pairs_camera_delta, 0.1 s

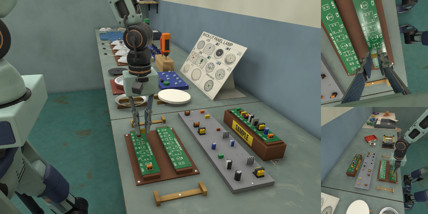R -57 64 762, 0 90 44, -97 11 -22, 17. Base. Camera 467, 0 -90 -45

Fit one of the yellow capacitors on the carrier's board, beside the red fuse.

position x=-10 y=+12 z=+8 rotation rx=+0.2 ry=-0.2 rz=+0.3 grip=-8
